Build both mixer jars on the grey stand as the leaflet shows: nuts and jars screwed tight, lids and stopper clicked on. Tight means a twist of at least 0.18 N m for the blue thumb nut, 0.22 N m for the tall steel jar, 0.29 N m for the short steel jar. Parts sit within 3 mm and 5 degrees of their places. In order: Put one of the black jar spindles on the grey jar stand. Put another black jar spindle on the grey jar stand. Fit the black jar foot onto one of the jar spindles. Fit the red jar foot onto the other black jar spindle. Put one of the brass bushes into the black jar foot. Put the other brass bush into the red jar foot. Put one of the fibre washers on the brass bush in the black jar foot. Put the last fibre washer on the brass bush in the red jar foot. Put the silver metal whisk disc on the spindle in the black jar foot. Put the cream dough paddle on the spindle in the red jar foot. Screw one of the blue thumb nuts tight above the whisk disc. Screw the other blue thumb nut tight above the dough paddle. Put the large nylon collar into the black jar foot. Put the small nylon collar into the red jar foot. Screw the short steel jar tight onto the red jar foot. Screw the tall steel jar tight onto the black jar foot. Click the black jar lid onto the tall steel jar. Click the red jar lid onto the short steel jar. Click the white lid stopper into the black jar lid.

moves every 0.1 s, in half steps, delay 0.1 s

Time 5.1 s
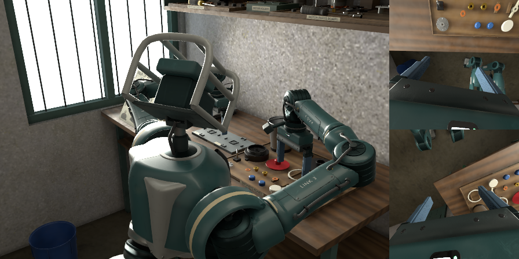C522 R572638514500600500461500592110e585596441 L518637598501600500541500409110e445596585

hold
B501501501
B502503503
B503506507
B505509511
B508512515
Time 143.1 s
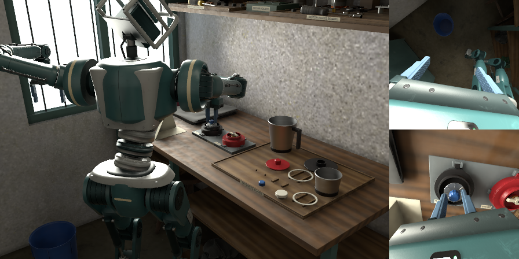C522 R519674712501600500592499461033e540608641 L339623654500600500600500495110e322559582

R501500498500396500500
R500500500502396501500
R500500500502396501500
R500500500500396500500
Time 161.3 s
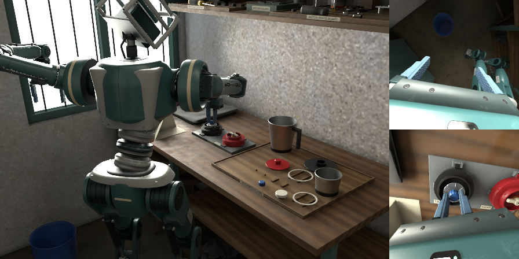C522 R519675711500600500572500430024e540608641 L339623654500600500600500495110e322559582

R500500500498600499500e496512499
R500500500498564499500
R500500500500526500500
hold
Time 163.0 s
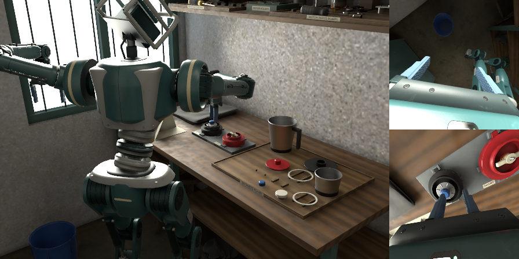C522 R523668701501600500540500408040e552607632 L339623654500600500600500495110e322559582

R538510396497458500500
R538510396497458500500
R538508396499456502500
R539508394499456502500
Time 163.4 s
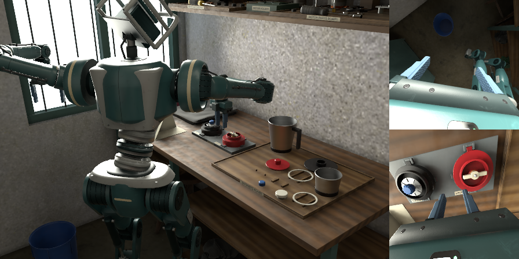C522 R531670679501600500567500426040e567607614 L339623654500600500600500495110e322559582

R539510394497456500500
R538510396497458500500
R539510397499458502500
R539508397500458500500
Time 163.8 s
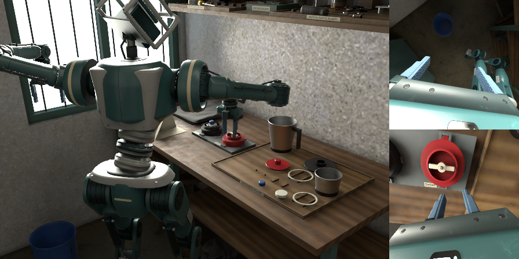C522 R539671656501600500587499450040e576603593 L339623654500600500600500495110e322559582

R539508397500458500500
R538508399499458502500
R536508397499458502500
R536508397500458500500
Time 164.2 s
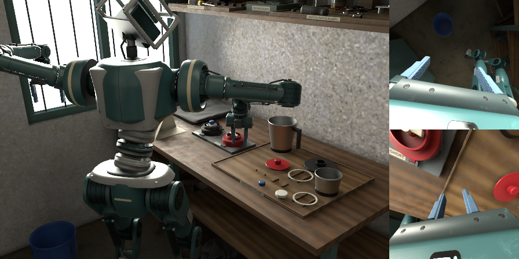C522 R548673634501600500598499480040e579595570 L339623654500600500600500495110e322559582

R538508399498458499500
R538508399498456499500
R535508399499458502500
R534508398499458502500e464444415
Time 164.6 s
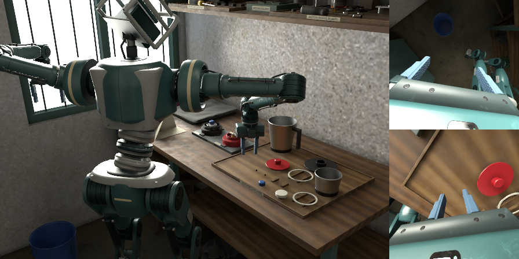C522 R556675612501600500599499512040e575582550 L339623654500600500600500495110e322559582

R532506396500458500500
R526508397500458500500
R516510396500458500500
R507514404500460500500
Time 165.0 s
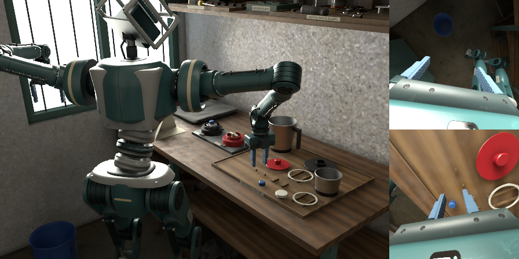C522 R561676589501600500590499543040e565569536 L339623654500600500600500495110e322559582

R501524430500468500500
R499532457500476500500
R500524482
hold
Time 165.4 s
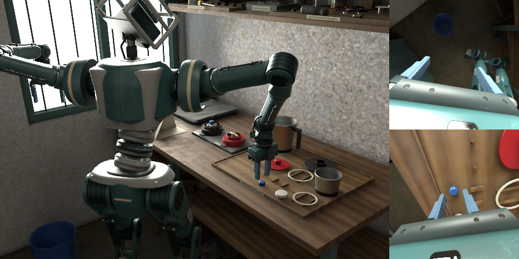C522 R561682578501600500581499558040e563566534 L339623654500600500600500495110e322559582

hold
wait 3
R502500501
hold
hold
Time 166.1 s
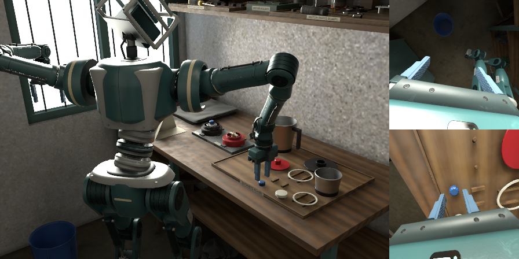C522 R561682578501600500581499558040e564566535 L339623654500600500600500495110e322559582

hold
R500514500e506516502
R500528500
R500530500500498500500
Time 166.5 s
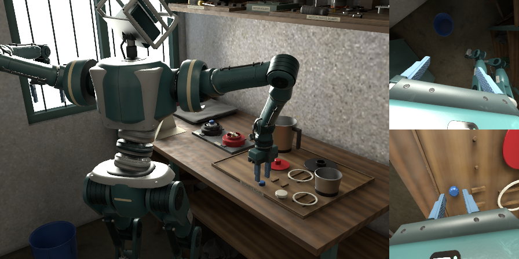C522 R561685578501600500581499558040e565569535 L339623654500600500600500495110e322559582

R500524500
R500514500
R500506500
hold
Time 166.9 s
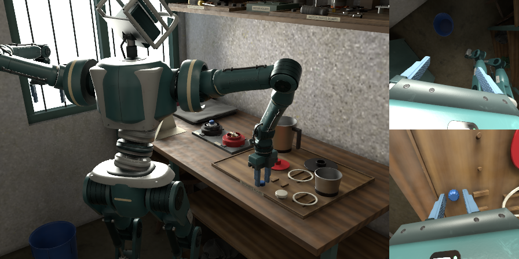C522 R561688578501600500581499559040e567571537 L339623654500600500600500495110e322559582

hold
R500500500500500500460
hold
hold
hold
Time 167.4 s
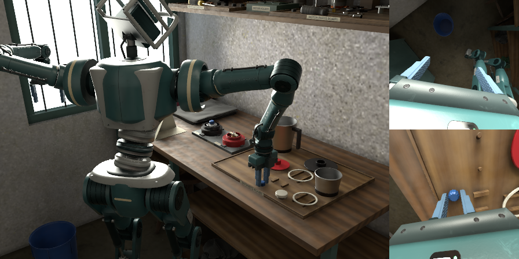C522 R561688578501600500581499559025e567571537 L339623654500600500600500495110e322559582

hold
hold
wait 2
R500486500
R500472503500496500500
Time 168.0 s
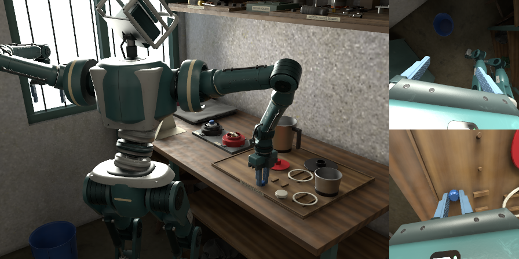C522 R561687578501600500581499559025e566570537 L339623654500600500600500495110e322559582

R500460521500474500500
R502454544500450500500
R497466566499438502500
R492482582499434502500
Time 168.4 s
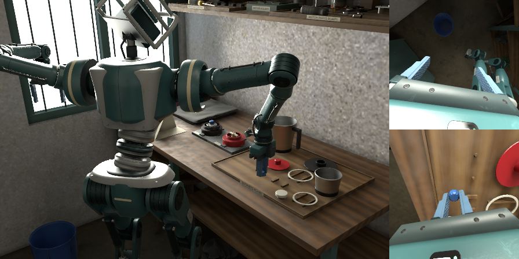C522 R561679587501600500559500581025e566567538 L339623654500600500600500495110e322559582

R485490589500432500500
R482490590500432500500
R482490590500432500500
R482490590500434500500
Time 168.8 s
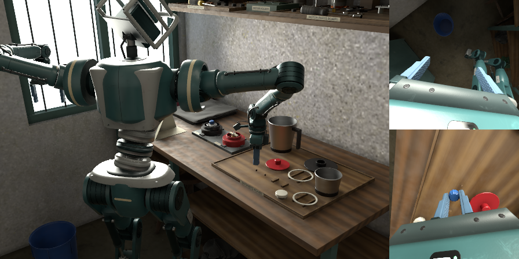C522 R558676607501600499512501599025e574578549 L339623654500600500600500495110e322559582

R481490588503434500500
R479490587502434501500
R481490588500432500500
R482490590501432498500
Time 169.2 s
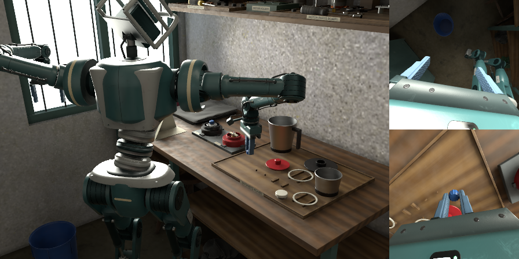C522 R554674626501600499463501593025e578590562 L339623654500600500600500495110e322559582

R481492588501432498500
R480492590500432500500e502542582
R481494588500434500500e496538583
R484494591502434501500e491534579
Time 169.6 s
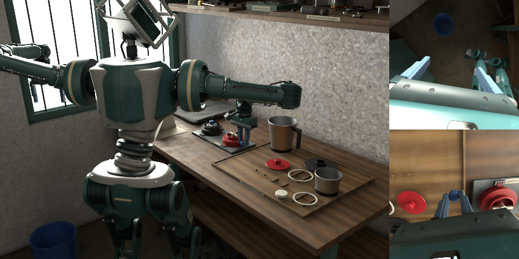C522 R549673645501600499422501563025e579601579 L339623654500600500600500495110e322559582

R482498590502432501500
R482496590501432498500
R482496590501434498500
R483496585500436500500
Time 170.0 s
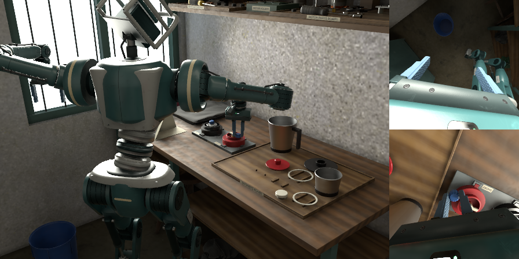C522 R546672665501600499402501518025e574607597 L339623654500600500600500495110e322559582

R487498572502446501500
R489500556503458500500
R494500532501476498500
hold
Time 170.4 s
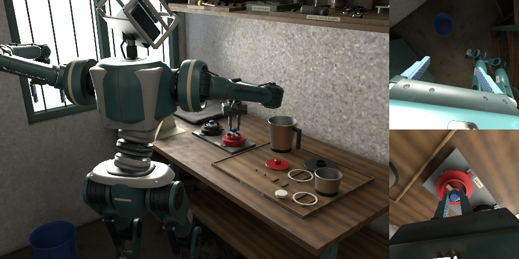C522 R543672677501600499401501486025e570609608 L339623654500600500600500495110e322559582

hold
hold
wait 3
R500502497
hold
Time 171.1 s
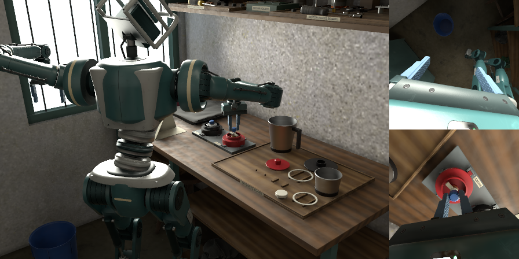C522 R543672677501600500401501486025e570609608 L339623654500600500600500495110e322559582

R500500500
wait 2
R500502500
R500504500500502500500
R500504500500514500500
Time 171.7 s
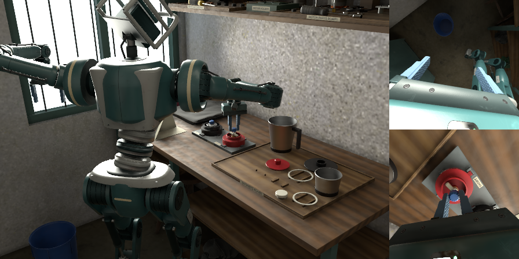C522 R543672677501600500401501486025e570609608 L339623654500600500600500495110e322559582

R500504500500530500500
R500504500500536500500
R500504500500536500500
R500504500500538500500
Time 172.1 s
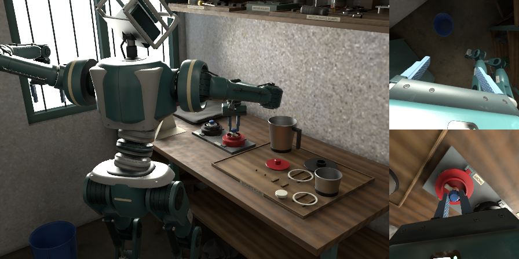C522 R543673677501600499400501507025e570610608 L339623654500600500600500495110e322559582

R500504500500538500500
R499502502502536501500
R500502500502534501500
R500502500500522500500
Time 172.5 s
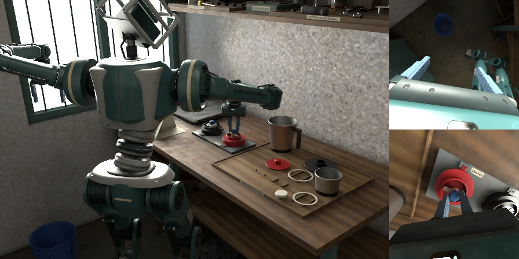C522 R543674677500600500406500535025e569610607 L339623654500600500600500495110e322559582

hold
R500502500
hold
hold
R500502500500544500504
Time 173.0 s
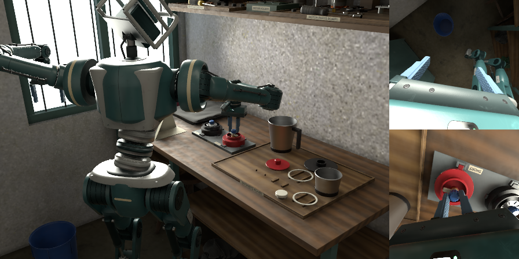C522 R543674677501600500409501541025e569611607 L339623654500600500600500495110e322559582

R500502500500588500500
R500502500500606500500
R500502500500608500500
R500502500500608500500
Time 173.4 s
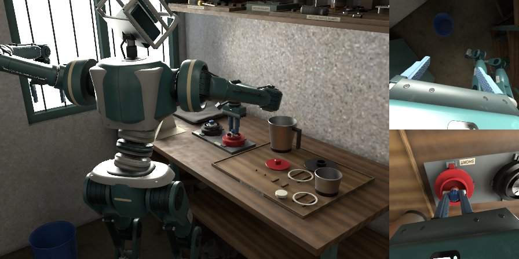C522 R543674677501600500449500586025e569612607 L339623654500600500600500495110e322559582

R500502500500608500500
R500502500500608500500
R500502500500608500500
R500502500500608500500
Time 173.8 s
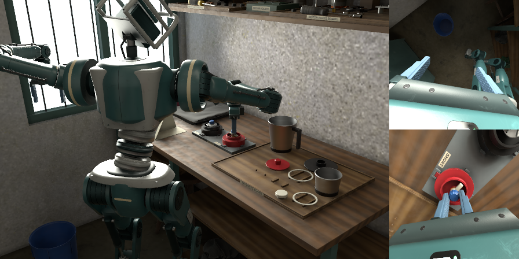C522 R543674677501600500527500596025e568614607 L339623654500600500600500495110e322559582

R500502500500608500500
R500502500500608500500
R499502502500608500500
R499502502500608500500
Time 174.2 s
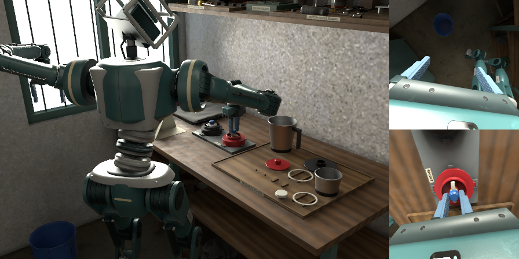C522 R543674677501600500588499547025e567617606 L339623654500600500600500495110e322559582

R500504500500608500500
R500504500500608500500
R500502500500608500500
R500504500500608500500
